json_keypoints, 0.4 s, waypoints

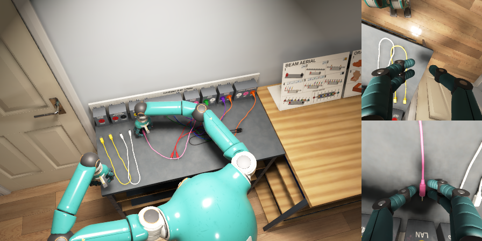R 586 21 17, 2 3 -100, 5 100 3, 20, tips 0 -19 145, 12 18 147, -12 18 146. L 381 327 147, 1 -1 -100, 0 100 -1, 27, tips 0 23 146, 12 -21 147, -12 -21 147. Base. Camera -161 270 1384, 44 -29 -85, -53 -85 2
{"right": {"points": [583.3, 17.0, 137.1, 585.0, 0.7, 16.5, 587.2, 40.8, 17.8], "thumb": [0.0, -18.9, 145.1], "index": [11.5, 18.4, 146.8], "middle": [-11.5, 18.5, 146.2]}, "left": {"points": [380.6, 328.6, 267.4, 381.4, 350.7, 147.2, 381.3, 304.2, 147.6], "thumb": [0.0, 22.6, 145.7], "index": [11.5, -21.1, 146.7], "middle": [-11.5, -21.1, 146.7]}, "base": [0.0, 0.0, 0.000]}

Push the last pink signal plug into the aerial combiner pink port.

{"right": {"points": [584.1, 16.6, 133.8, 586.2, 4.8, 13.4, 587.9, 36.0, 14.4], "thumb": [0.0, -14.8, 146.0], "index": [11.5, 13.4, 146.8], "middle": [-11.5, 14.4, 147.2]}, "left": {"points": [380.7, 328.6, 267.2, 381.5, 350.9, 147.0, 381.4, 304.1, 147.4], "thumb": [0.0, 23.1, 146.0], "index": [11.5, -21.4, 146.8], "middle": [-11.5, -21.4, 146.8]}}
